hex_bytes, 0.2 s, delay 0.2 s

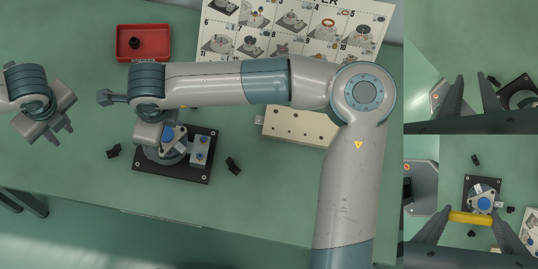R -80 1113 372, 0 100 0, 23 0 97, 79. L -299 1169 395, 0 100 0, 66 0 75, 29. Base. Camera 1328, 1 95 32, 100 -1 0

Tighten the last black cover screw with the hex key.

7F980180080580326A760800800800800800800C61800800800
